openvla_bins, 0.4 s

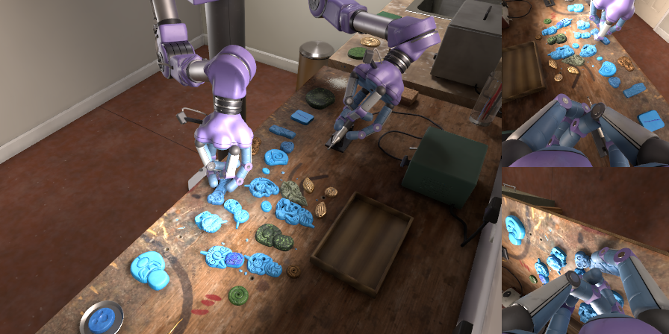R -76 44 867, -14 93 35, 88 -5 47, 0, tips 0 37 115, 30 0 179, 0 29 179, 20 0 137. L 229 -103 914, -62 77 17, -78 -61 -12, 0, tips 0 -36 115, -19 0 137, 0 -30 179, -30 0 179. Camera 660, 0 -72 -69

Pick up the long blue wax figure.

128 132 131 128 128 128 0 128 128 128 128 128 128 129 129 128 128 128 128 128 128 128 128 128 128 0 128 128 129 128 128 128 128 128 128 128 128 128
